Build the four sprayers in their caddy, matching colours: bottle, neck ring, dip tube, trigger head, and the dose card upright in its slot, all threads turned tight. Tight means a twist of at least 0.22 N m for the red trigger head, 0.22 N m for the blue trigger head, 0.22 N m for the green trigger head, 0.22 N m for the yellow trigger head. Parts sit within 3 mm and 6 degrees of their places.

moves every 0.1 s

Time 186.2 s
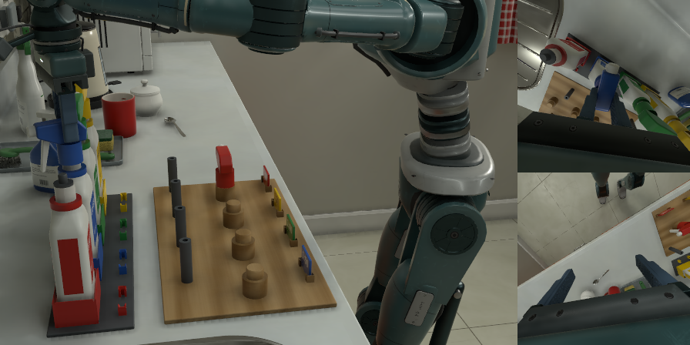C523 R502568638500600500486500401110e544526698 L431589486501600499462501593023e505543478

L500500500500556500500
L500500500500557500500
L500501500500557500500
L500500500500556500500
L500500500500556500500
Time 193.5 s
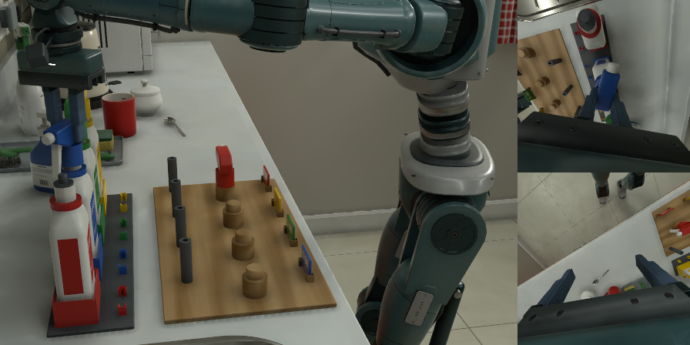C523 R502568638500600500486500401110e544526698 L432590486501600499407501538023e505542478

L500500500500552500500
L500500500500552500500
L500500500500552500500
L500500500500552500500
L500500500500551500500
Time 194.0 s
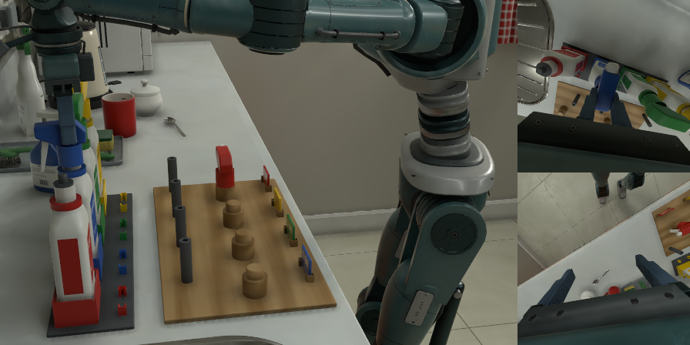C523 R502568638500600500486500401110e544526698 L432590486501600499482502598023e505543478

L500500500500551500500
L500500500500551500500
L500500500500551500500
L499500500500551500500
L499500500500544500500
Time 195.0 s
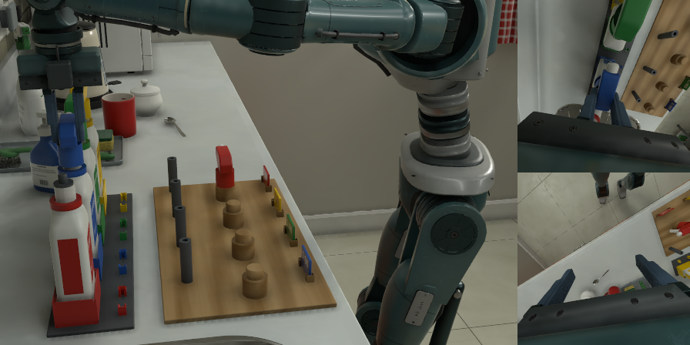C523 R502568638500600500486500401110e544526698 L431590486501600498599499517024e505543478

L500500500500516500500
L500500500500507500505
hold
hold
hold
hold
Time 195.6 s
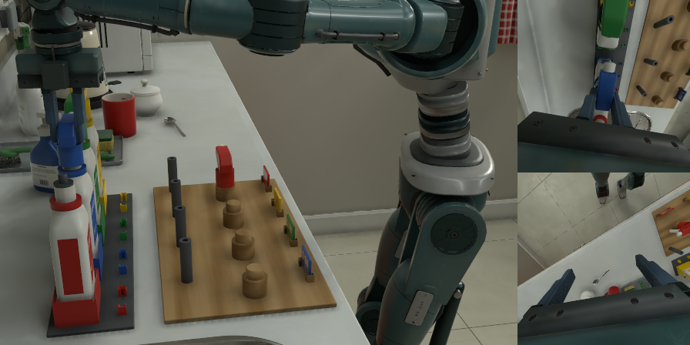C523 R502568638500600500486500401110e544526698 L431590486501600498600499504025e505543478

L500500500500502500519
hold
hold
hold
hold
hold
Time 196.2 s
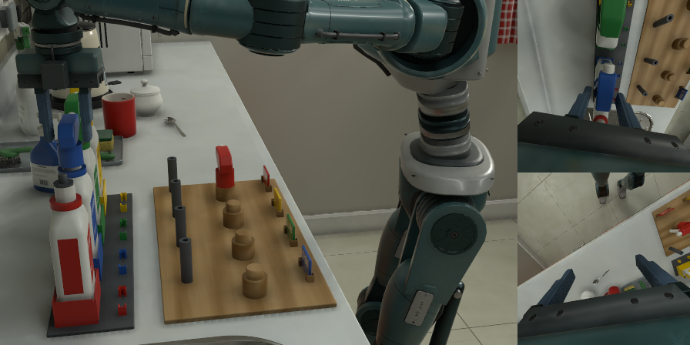C523 R502568638500600500486500401110e544526698 L431590486501600498600499502044e505543478

L500487500
L500475501
L501472504
L504477509500499500500
L509485520
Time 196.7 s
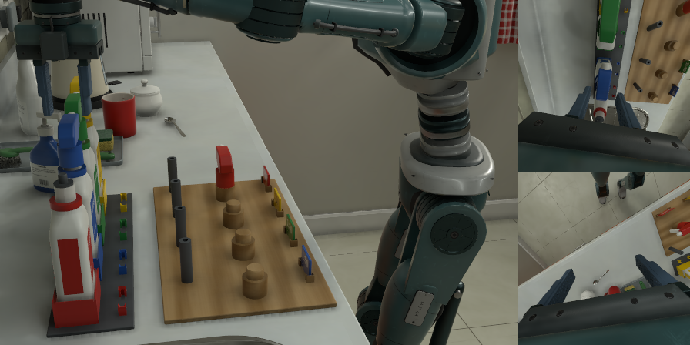C523 R502568638500600500486500401110e544526698 L432579488501600498600500503044e505539480

L516493531500498500500
L525501540500497500500
L532507545501497500500e510502486
L535513545501497499500e510502488
L536517543501497499500
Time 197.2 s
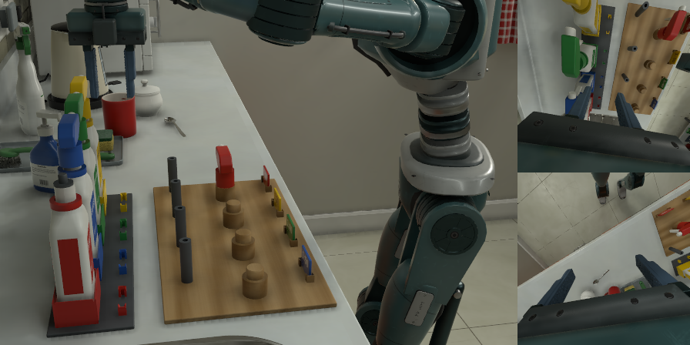C523 R502568638500600500486500401110e544526698 L446581510500600498600500508044e509539473

L536522542500497499500
L535527540501496500500
L534532538501496500500
L533534536501497499500
L533535536501497499500
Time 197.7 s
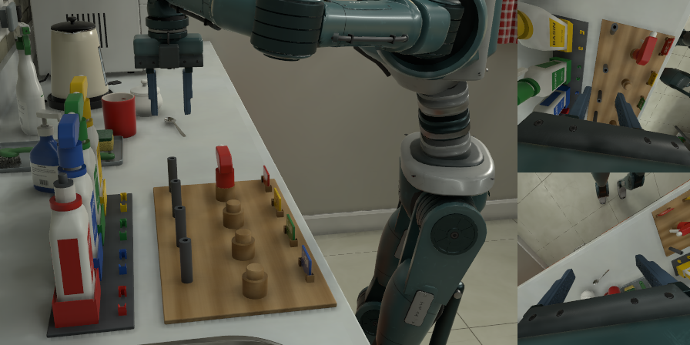C523 R502568638500600500486500401110e544526698 L465595532500600499599500514044e509544472

L534536536
L532534535500499500500e489509512
L531533533500499500500e487509516
L525526526e489507515
L518519519
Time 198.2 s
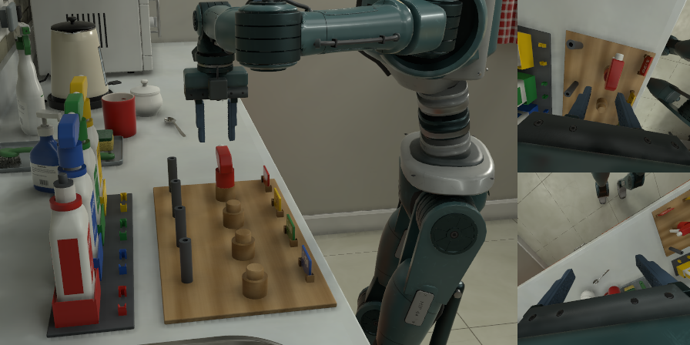C523 R502568638500600500486500401110e544526698 L483613550500600499599500517044e503549479

L509509510
L503503503
hold
hold
hold
L499509500501500499500
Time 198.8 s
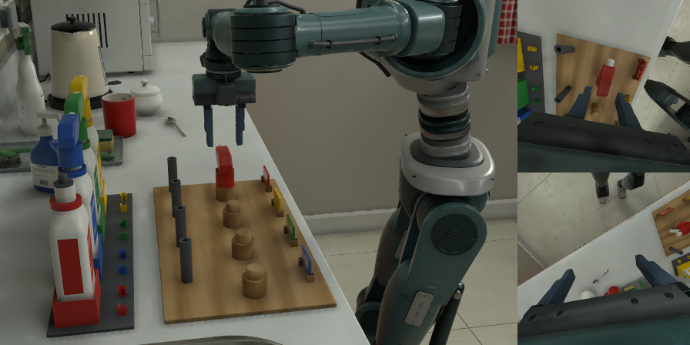C523 R502568638500600500486500401110e544526698 L485616552500600499599500517044e502550481

L499518500
L499522500
L500522500
L500516500
L500510500
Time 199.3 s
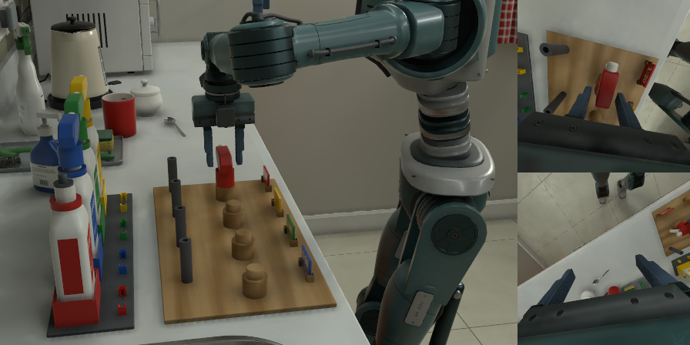C523 R502568638500600500486500401110e544526698 L485626552501600500599499516044e502555482

hold
hold
L500500500500500500460
L500500500500500500460
L500500500500500500461
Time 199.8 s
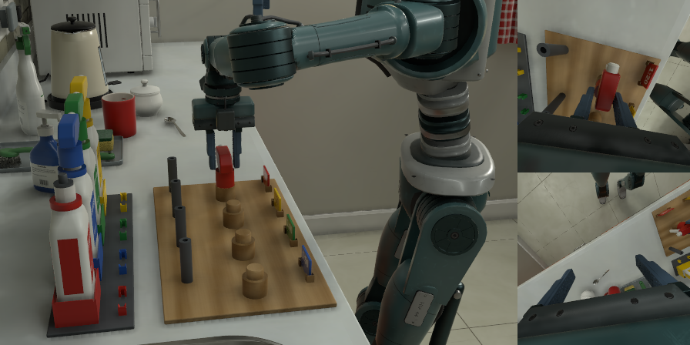C523 R502568638500600500486500401110e544526698 L485627552501600500599499516030e502556482

hold
hold
hold
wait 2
L500487500
L500473500
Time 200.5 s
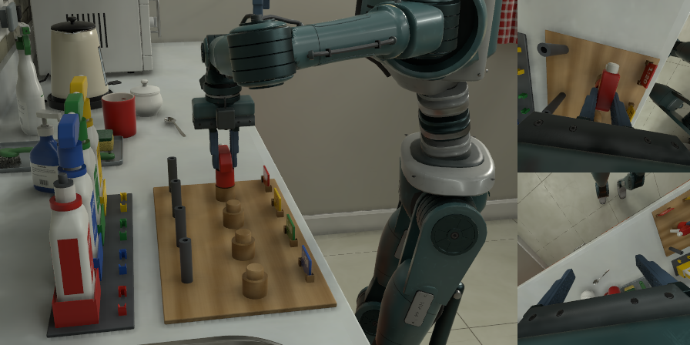C523 R502568638500600500486500401110e544526698 L485625552501600500599499516023e502555481

L499459497499500500500
L497450493498499499500
L492448483497498499500
L487453472496497499500e512478486
L483459463496496499500e514482485
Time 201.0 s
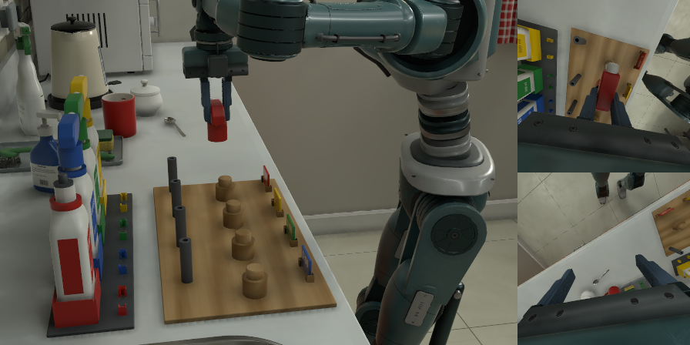C523 R502568638500600500486500401110e544526698 L481600545502600496598499519023e506544477

L479464457495496499500e515486484
L478469453494496499500e515489485
L477473451494495499500
L476475450494495498500
L475476449493495498500e508489495
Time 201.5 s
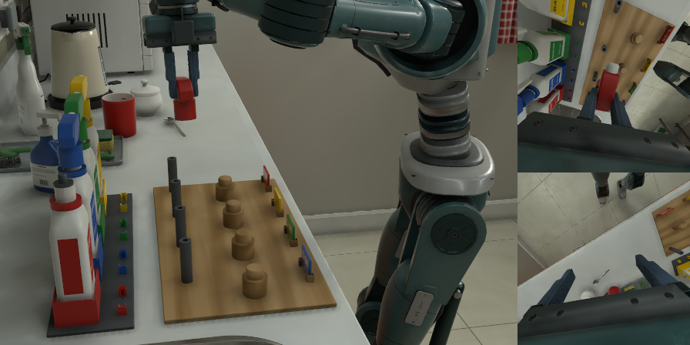C523 R502568638500600500486500401110e544526698 L469582519505599487596499528023e513538469

L475477449493495499500e509478498
L475478449494495499500e508473502
L473481448494495499500e503478506
L472485448493495499500e498485509
L471491446493496498500e494492511
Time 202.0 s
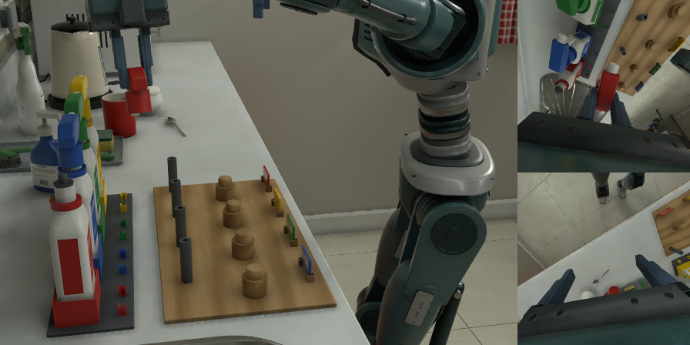C523 R502568638500600500486500401110e544526698 L455571490511597477593499538023e516527471

L471499446494496498500e487499514
L472511452495497499500e484505515
L474521460496498500500
L479524470496498500500
L485523481
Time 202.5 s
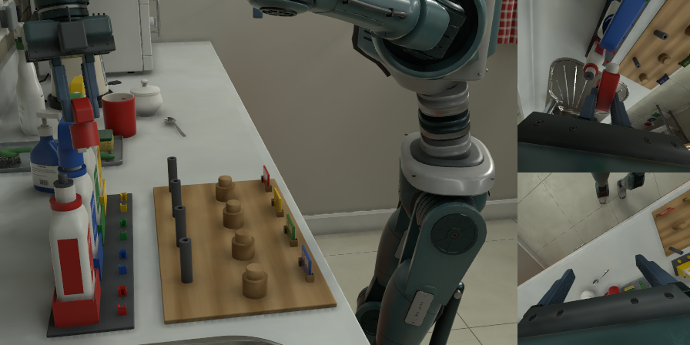C523 R502568638500600500486500401110e544526698 L441577466516595471590498543023e508531479

L492514491
hold
hold
hold
L493503496
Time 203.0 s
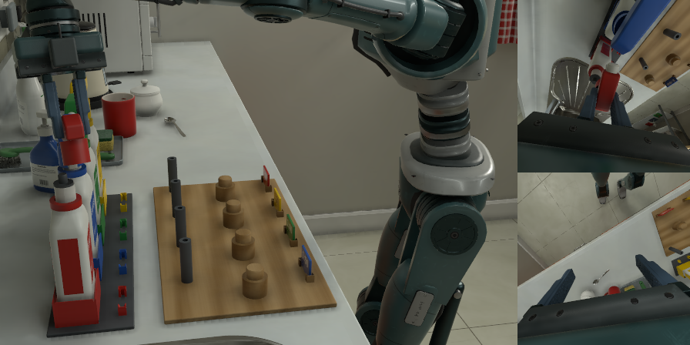C523 R502568638500600500486500401110e544526698 L439581464515594470590499543023e506533480

L487505493499499499500
L488509495
L493511497
L497510497
L500507498
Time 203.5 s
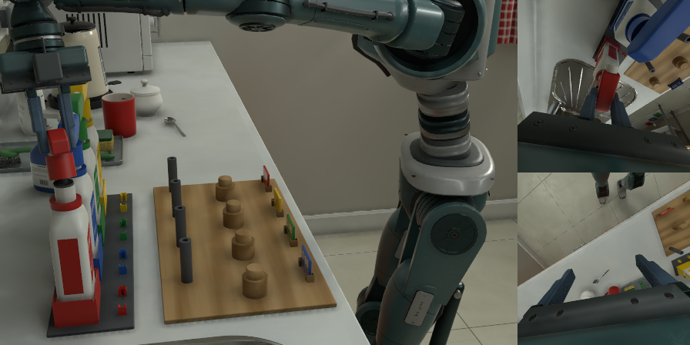C523 R502568638500600500486500401110e544526698 L435585461516594469590499544023e500537487

L501505498501500501500
L502502496502500502500
L503500494509500504500
L503501494516500507500
L503503494519500509500
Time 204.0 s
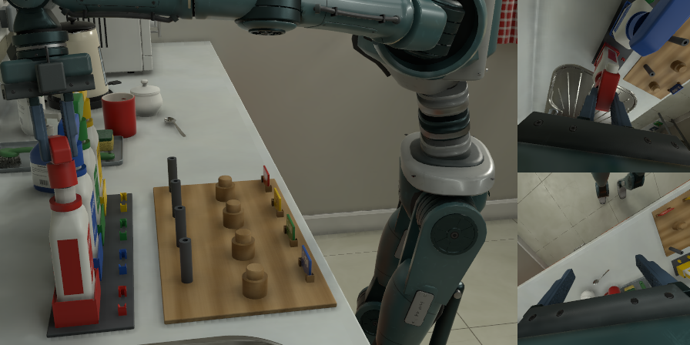C523 R502568638500600500486500401110e544526698 L436587459510598482590499544023e505537480

L502504496518500509500
L501503497511500506500
hold
hold
hold
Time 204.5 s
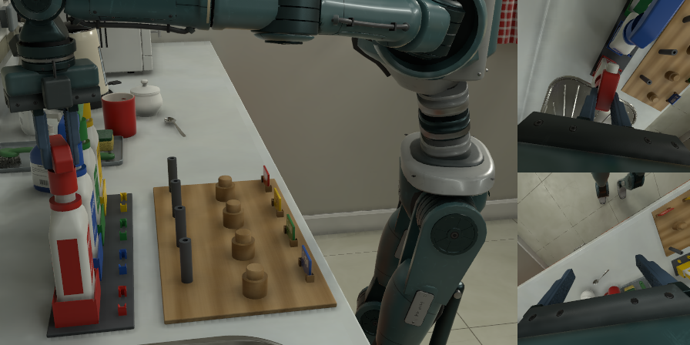C523 R502568638500600500486500401110e544526698 L437588458501600499590499544023e509539473

hold
hold
L500502500
L500504501500503500500
L500503500500521500500
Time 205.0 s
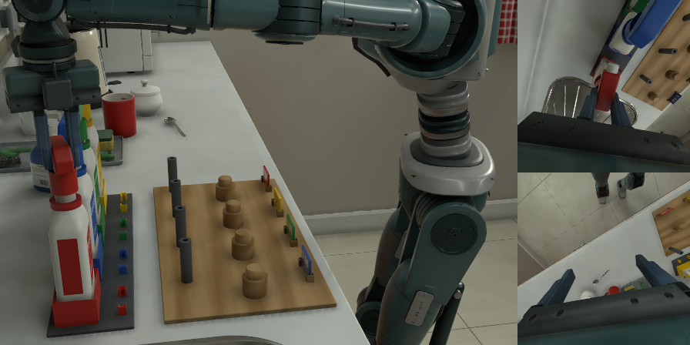C523 R502568638500600500486500401110e544526698 L437589458501600499593500538023e510539473

L500502500500540500500
L500502500500547499500
L500502500500548499500
L500502500500549499500
L500502500500549499500
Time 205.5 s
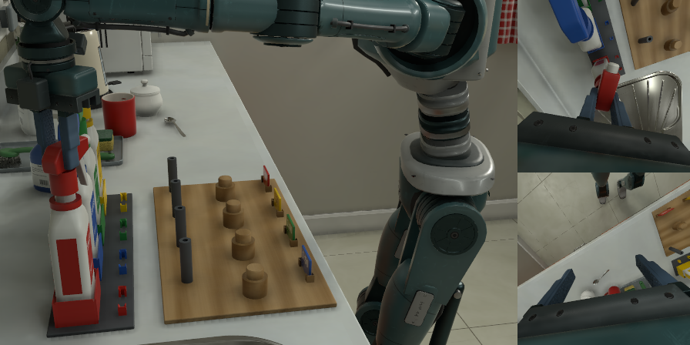C523 R502568638500600500486500401110e544526698 L437589458501600499587498451023e509540473

L500502500500549500500
L501502500500546500500
L500502500500537499500
L500502499500525499527
L500502500500513499500
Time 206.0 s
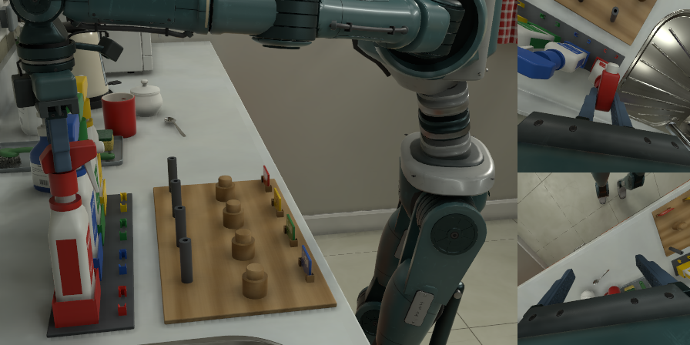C523 R502568638500600500486500401110e544526698 L437589458502600499538498407029e509540474

L501501500500504500500
hold
hold
hold
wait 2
L500489500500494500500
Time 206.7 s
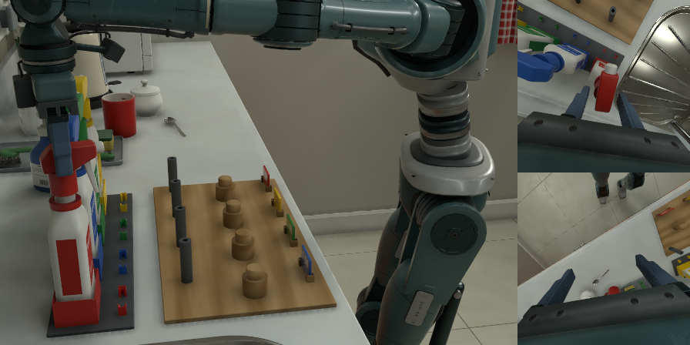C523 R502568638500600500486500401110e544526698 L437589458502600499537498407050e509540473

L500479500500484500500
L499479500500467500500
L500486500500451500500
L500493500500444500500e499492503
L500498500500444500500
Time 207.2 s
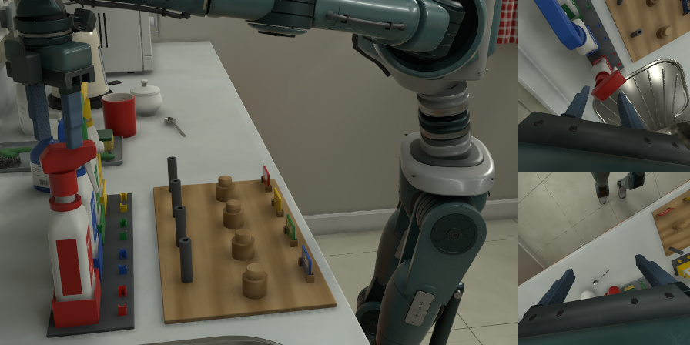C523 R502568638500600500486500401110e544526698 L437581458502600499588498453050e508536476

L500500500500444500500
L500500500500443500500
L500500500500443500500
L500500500500443500500
L500500500499443501500
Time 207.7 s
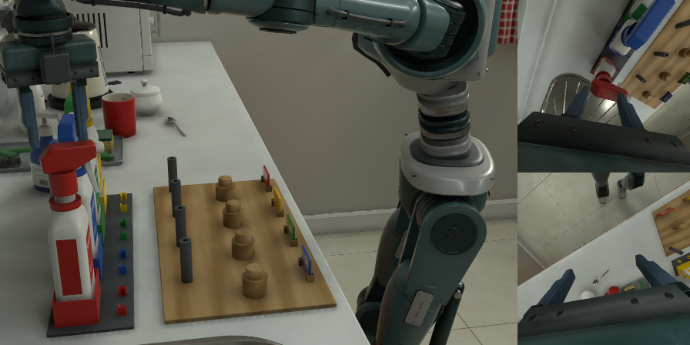C523 R502568638500600500486500401110e544526698 L437580458501600499582499557050e508536476

L500500500499444501500
L500500499500443500500
L500500500500443500500
L499500501500444500500
L500500500500443500500
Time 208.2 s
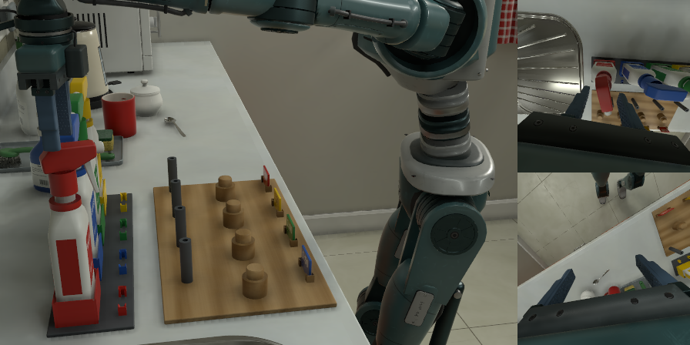C523 R502568638500600500486500401110e544526698 L436580458501600498489502599050e508536476

L500501500500443500500
L500500499500443500500
L500500500500443500500
L500500500499443500500e501497501
L500500500499443500500
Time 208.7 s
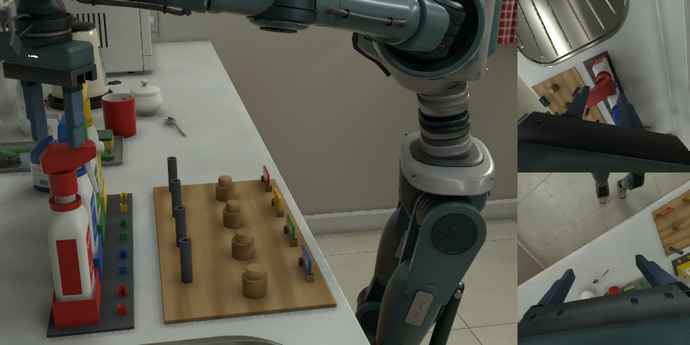C523 R502568638500600500486500401110e544526698 L437581458501600498407502536050e508535476

L500500500500443501500
L501500500500443501500
L501500500500443500500
L500500500500443500500
L499500500500443500500
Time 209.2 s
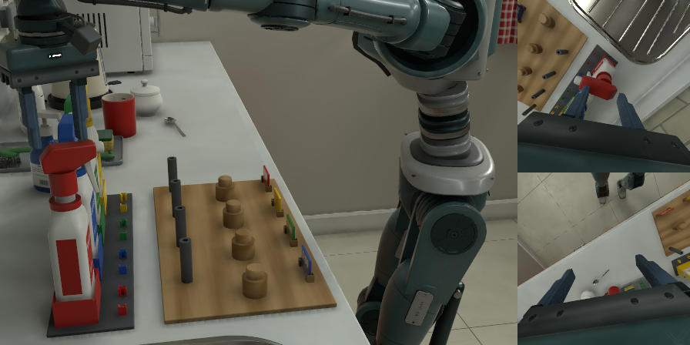C523 R502568638500600500486500401110e544526698 L437581458502600498425500433050e508535476

L500500500500443500500
L501502501500447500500e500498500
L500509500500468500500
L500516500500489500500
L500520500
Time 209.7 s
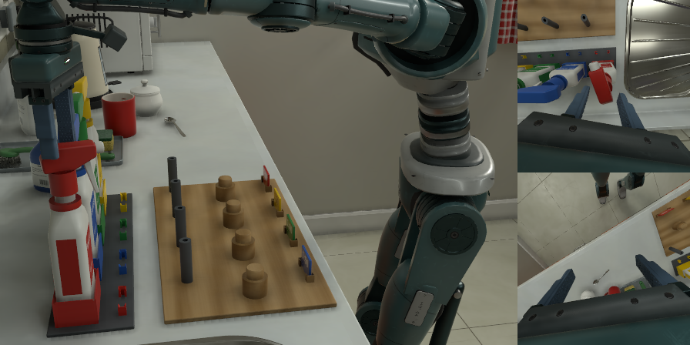C523 R502568638500600500486500401110e544526698 L437584458502600498489498401050e508536476

L500517500500500500460
L500509500500500500460
L500502500500500500460
L500500500
hold
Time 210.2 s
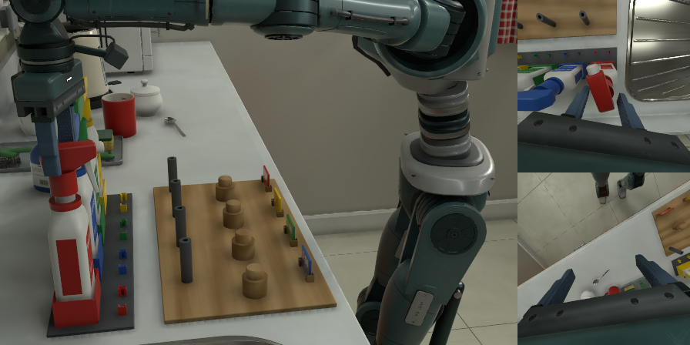C523 R502568638500600500486500401110e544526698 L437589458502600498489499401050e509537474

hold
L500500500500500500460
hold
hold
hold
hold
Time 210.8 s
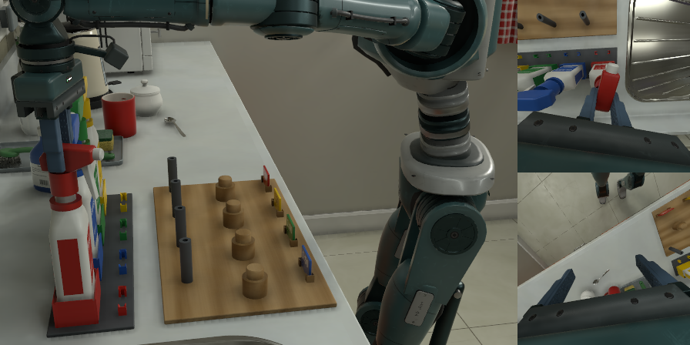C523 R502568638500600500486500401110e544526698 L437589458502600498489499401023e509537474

hold
L500500500500524500500
L500501500500548500500
L500501500500556500500
L500501500500557500500
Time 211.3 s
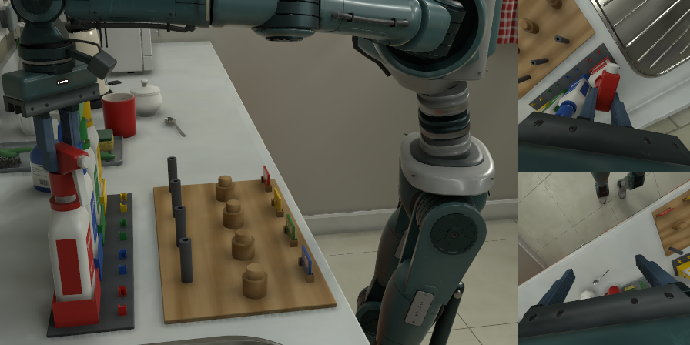C523 R502568638500600500486500401110e544526698 L437589458502600498428500430023e509538474

L500501499501556500500
L500501499501556500500
L500501500500557500500e500498499
L500501500500557500500
L500501500500556499500
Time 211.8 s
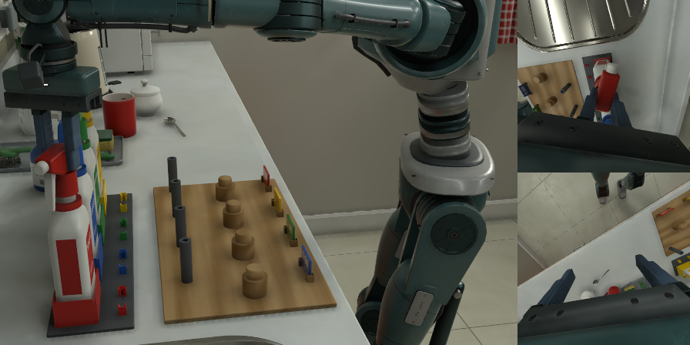C523 R502568638500600500486500401110e544526698 L437589458501600498405501531023e510538473

L500501500500556499500
L500501500500557499500
L500501500500556499500
L500501500500557499500
L501501500500557500500
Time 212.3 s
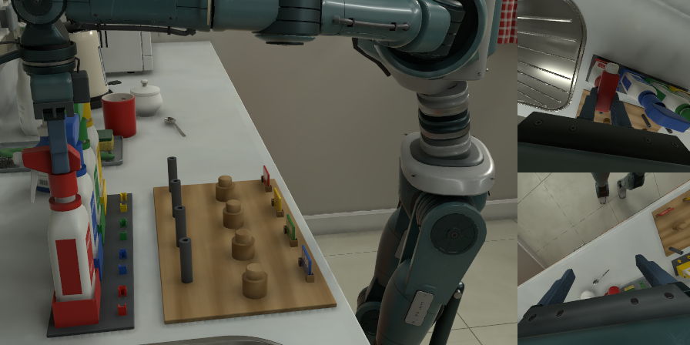C523 R502568638500600500486500401110e544526698 L437589458501600499483501598023e510539473

L501501500500557500500
L500501500500556499500
L500501500499556499500
L500501500499556500500
L500501499500556500500e499499501
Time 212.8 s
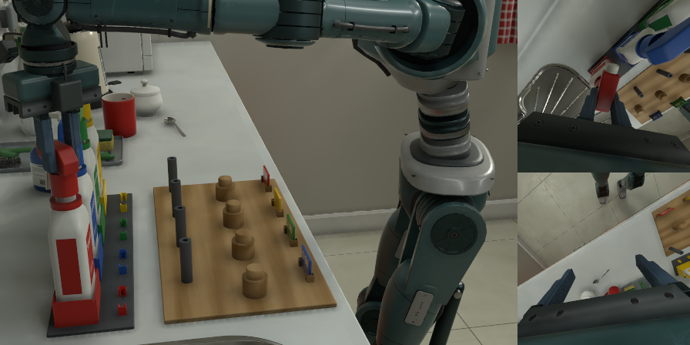C523 R502568638500600500486500401110e544526698 L437589458501600499579500562023e510540472

L500501499500556499500
L499501500499557500500
L500501500499557500500
L500501499499557500500
L499501499500556500500
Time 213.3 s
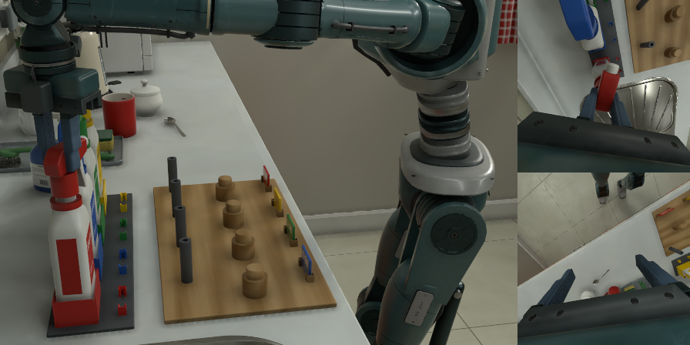C523 R502568638500600500486500401110e544526698 L437590458502600500591498459023e509540473

L499501499500556500500
L499501500499554500500
L500501500499541500500
L500501500500527500527
L500501499500513500500
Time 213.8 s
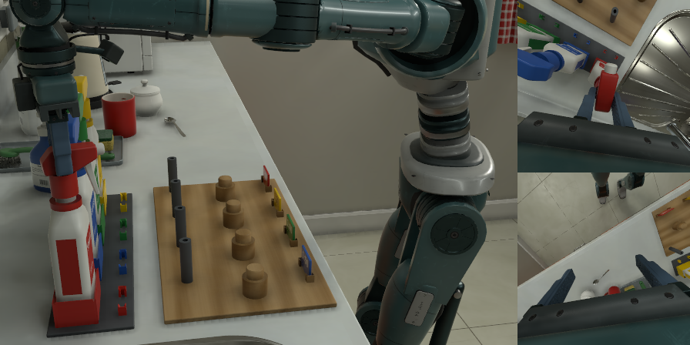C523 R502568638500600500486500401110e544526698 L437590458502600499537498407033e509541473

L499500500
hold
hold
hold
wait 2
L500489500500494500500
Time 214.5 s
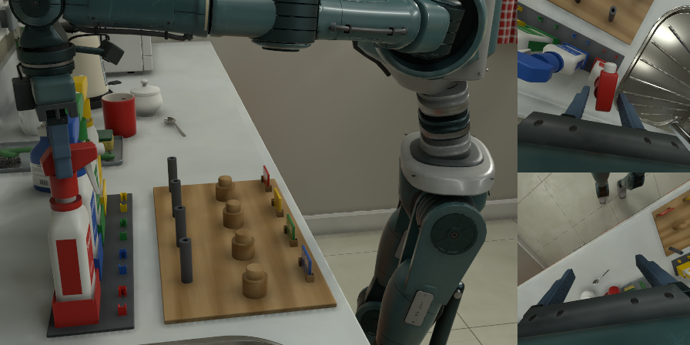C523 R502568638500600500486500401110e544526698 L437589458502600499538498407050e509541474

L500479500500484500500
L500480500500467501500
L500486500500451500500e500491505
L500493500500444500500
L500497500500444500500
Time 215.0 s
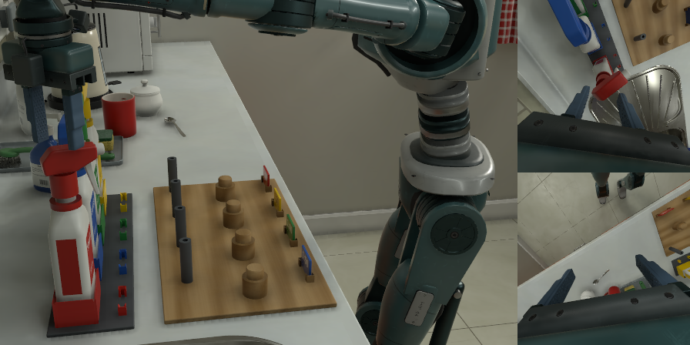C523 R502568638500600500486500401110e544526698 L436581458501600499593498462050e508537476

L500500499500443500500
L500501500500443500500
L500501500499443500500
L500500500499444500500
L500500500500443501500
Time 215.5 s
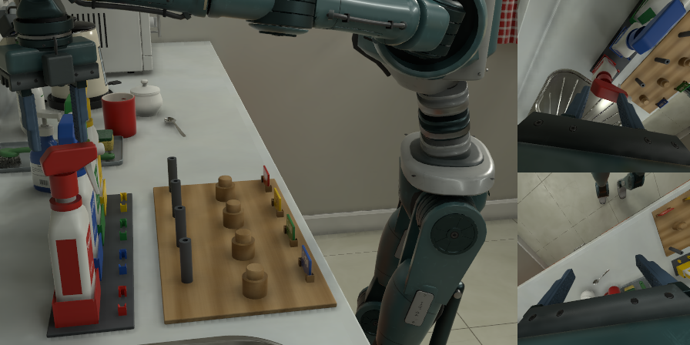C523 R502568638500600500486500401110e544526698 L437581458501600499576500565050e508537476

L500500500500443501500
L500500500500443500500
L500500500500444500500
L500500500500444500500e501496501
L500499500500443501500
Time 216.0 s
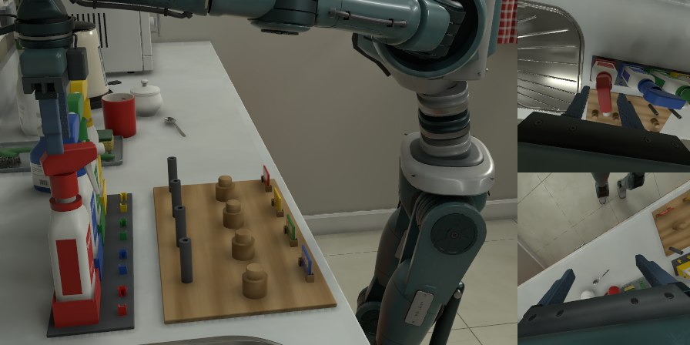C523 R502568638500600500486500401110e544526698 L437581458501600498477502597050e509536475

L499499500500443501500
L500500500500444500500
L500501500500443500500
L500500500500444500500
L500500500500444500500
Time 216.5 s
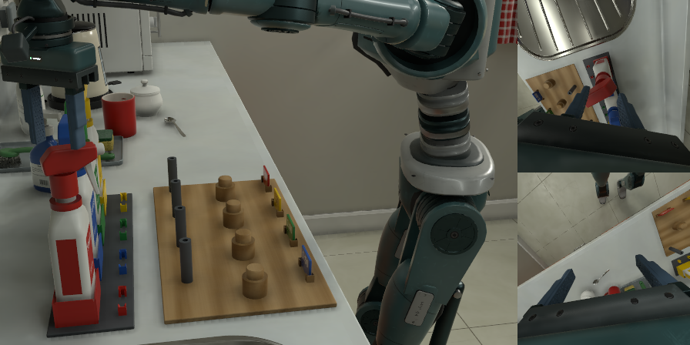C523 R502568638500600500486500401110e544526698 L436581458501600498403501525050e509535475

L500500501500444500500
L501500500500442500500
L501500500500443500500
L500500500500443500500
L500500500500444500500
